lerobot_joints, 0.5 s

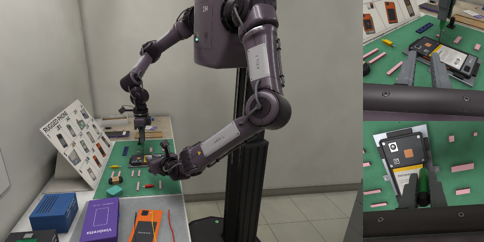R joints 50 43 -88 99 -67 -33 -23, 360 -164 103, 0 -1 -100, -31 -95 1, 14. L joints 7 36 -62 76 -12 34 -166, 354 6 90, 31 -93 -21, -95 -31 0, 20. Torso joints 935. Base. Camera 504 862 562, -30 -89 -34, -95 32 0
{"right_j1.pos": 49.7, "right_j2.pos": 42.6, "right_j3.pos": -88.3, "right_j4.pos": 98.9, "right_j5.pos": -67.0, "right_j6.pos": -32.8, "right_j7.pos": -22.7, "right_grip.pos": 13, "left_j1.pos": 7.0, "left_j2.pos": 36.1, "left_j3.pos": -62.2, "left_j4.pos": 75.9, "left_j5.pos": -11.9, "left_j6.pos": 34.4, "left_j7.pos": -165.7, "left_grip.pos": 18, "t1.pos": 935.2, "forward.pos": 0.0, "left.pos": 0.0, "turn_left.pos": 0.0}

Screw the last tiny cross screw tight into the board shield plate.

{"right_j1.pos": 40.7, "right_j2.pos": 42.3, "right_j3.pos": -76.8, "right_j4.pos": 97.7, "right_j5.pos": -69.8, "right_j6.pos": -37.4, "right_j7.pos": 33.0, "right_grip.pos": 0, "left_j1.pos": 7.0, "left_j2.pos": 36.1, "left_j3.pos": -62.2, "left_j4.pos": 75.9, "left_j5.pos": -11.9, "left_j6.pos": 34.4, "left_j7.pos": -165.6, "left_grip.pos": 18, "t1.pos": 934.9, "forward.pos": 0.0, "left.pos": 0.0, "turn_left.pos": 0.0}
